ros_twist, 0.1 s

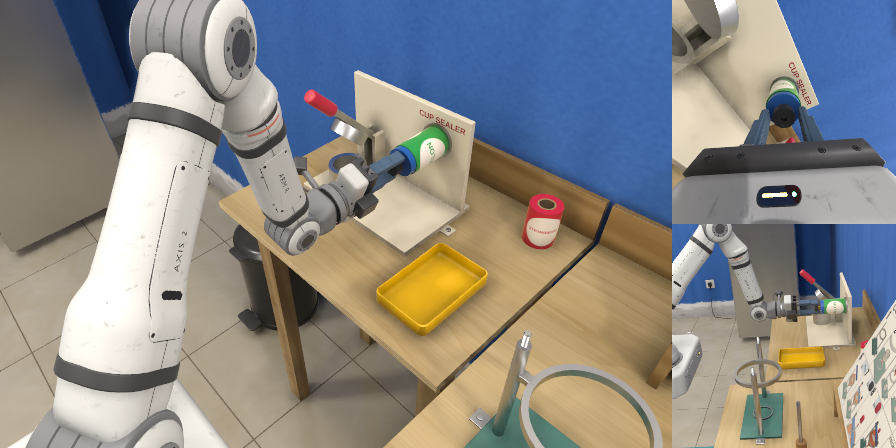R 647 199 150, 100 0 0, 0 -38 92, 41. Base. Camera 101 -325 697, 46 59 -67, 75 -66 -6

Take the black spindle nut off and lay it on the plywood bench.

twist: {linear: {x: 0.000, y: 0.000, z: 0.000}, angular: {x: 1.05, y: 0.00, z: 0.00}}
gripper: {position: 0.041}
cmd_vel: {linear: {x: 0.000, y: 0.000}, angular: {z: 0.00}}
